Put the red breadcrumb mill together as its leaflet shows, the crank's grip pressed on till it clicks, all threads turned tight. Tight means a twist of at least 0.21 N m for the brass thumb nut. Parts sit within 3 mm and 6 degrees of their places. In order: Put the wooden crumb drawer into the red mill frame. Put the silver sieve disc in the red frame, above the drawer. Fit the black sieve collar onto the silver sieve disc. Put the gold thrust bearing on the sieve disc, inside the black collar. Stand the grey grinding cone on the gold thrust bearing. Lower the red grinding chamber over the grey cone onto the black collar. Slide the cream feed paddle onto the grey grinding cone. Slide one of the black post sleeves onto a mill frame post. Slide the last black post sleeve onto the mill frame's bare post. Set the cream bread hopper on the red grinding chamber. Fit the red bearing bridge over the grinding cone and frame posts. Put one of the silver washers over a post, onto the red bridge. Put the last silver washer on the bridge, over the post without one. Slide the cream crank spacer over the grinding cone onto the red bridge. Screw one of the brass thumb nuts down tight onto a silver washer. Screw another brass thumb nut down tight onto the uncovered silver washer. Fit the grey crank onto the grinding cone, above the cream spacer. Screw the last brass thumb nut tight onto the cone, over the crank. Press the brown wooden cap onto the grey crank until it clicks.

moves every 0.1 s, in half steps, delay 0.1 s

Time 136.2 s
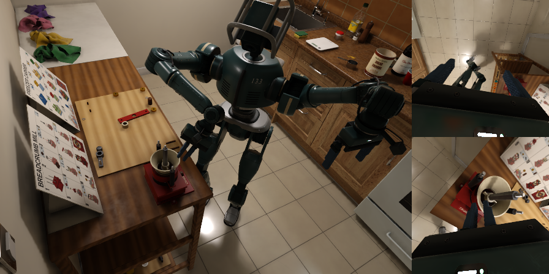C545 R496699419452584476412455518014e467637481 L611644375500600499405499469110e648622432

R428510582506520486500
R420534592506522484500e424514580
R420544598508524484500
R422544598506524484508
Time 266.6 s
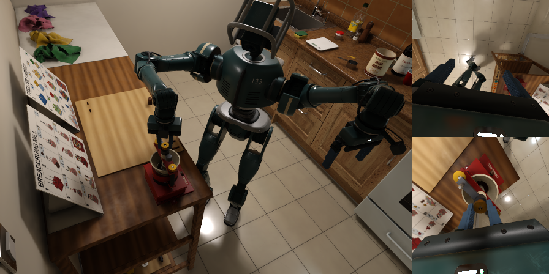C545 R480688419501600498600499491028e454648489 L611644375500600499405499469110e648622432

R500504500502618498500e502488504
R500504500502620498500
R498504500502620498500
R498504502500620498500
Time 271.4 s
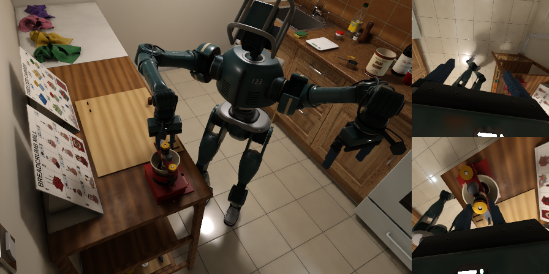C545 R480689419502600499407501464037e455641490 L611644375500600499405499469110e648622432

R500500500500386502500e500506498
R502500500500386500500
R500500500498386500500
R500500500498384500500
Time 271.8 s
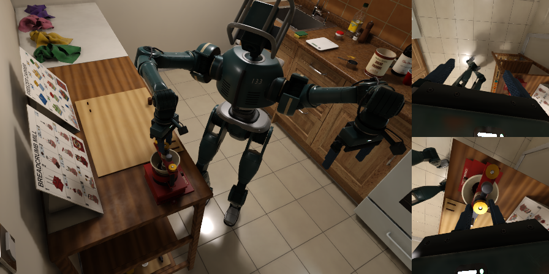C545 R480689419501600499465500406037e455643490 L611644375500600499405499469110e648622432

R500500500500386500500
R500500500500386502500
R500500500498386502500
R500500500498386500500e498504500
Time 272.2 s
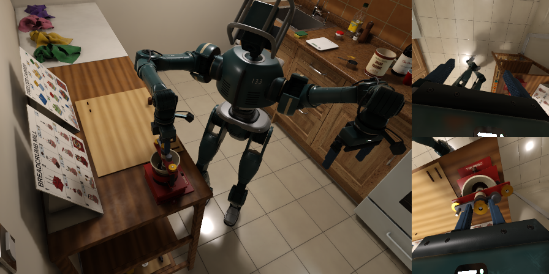C545 R480689419501600499547499412037e454646489 L611644375500600499405499469110e648622432

R500502500500386500500
R500500500500394500500
R500500500500434500500
hold
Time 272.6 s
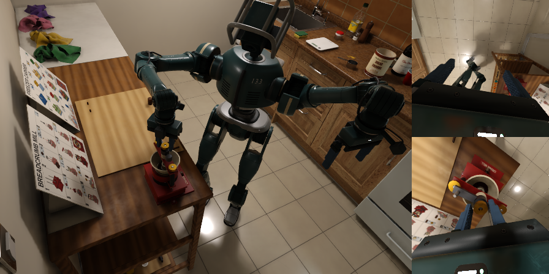C545 R480689419502600499597498475037e454648489 L611644375500600499405499469110e648622432

R500500500500496500500
hold
hold
R500500500500502500463
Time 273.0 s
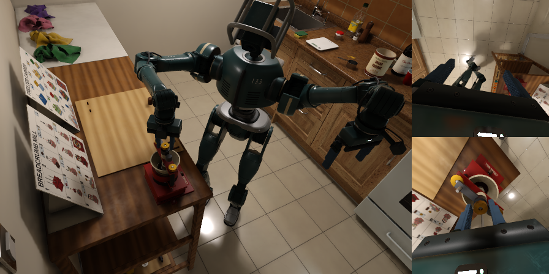C545 R480689419502600499599498486037e454648489 L611644375500600499405499469110e648622432

hold
hold
hold
R500500500500508500500
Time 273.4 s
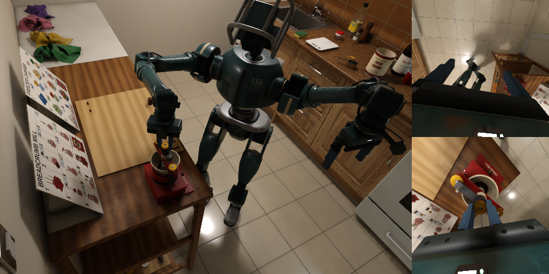C545 R480689419502600499599498485027e454648489 L611644375500600499405499469110e648622432

R500500500500546500500
R500500500500588500500
R500500500502610500500
R500500500502614500500e502488504
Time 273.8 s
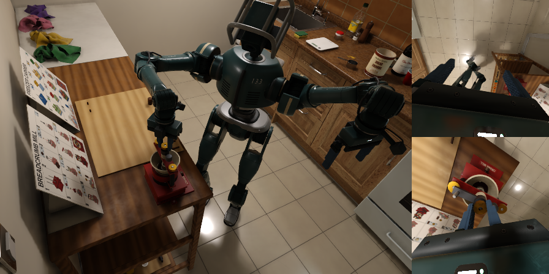C545 R480689419502600499589498454027e454648489 L611644375500600499405499469110e648622432

R500500500502614500500
R500500500502614500500
R500500500502614498500
R500500500502614498500e504484504
